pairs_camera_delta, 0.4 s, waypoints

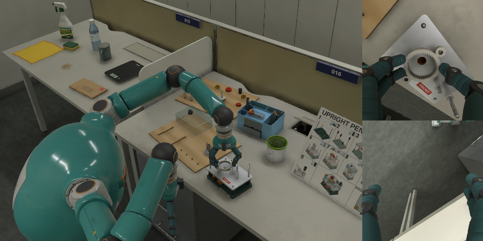R -29 284 1257, 7 80 59, -6 -59 81, 126, tips 0 -75 146, 12 74 147, -12 74 147. L 177 171 1615, 9 79 60, 99 1 -16, 50, tips 0 34 145, 12 -33 146, -12 -33 147. Base. Camera 1196, -7 -80 -59

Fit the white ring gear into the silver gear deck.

L: position x=+0 y=+4 z=+3 grip=-15 thumb thumb_x=+0 thumb_y=-9 thumb_z=-2 index index_x=+0 index_y=+7 index_z=-1 middle middle_x=+0 middle_y=+8 middle_z=-2 | base forward=+0 left=+0 turn_left=+0.0
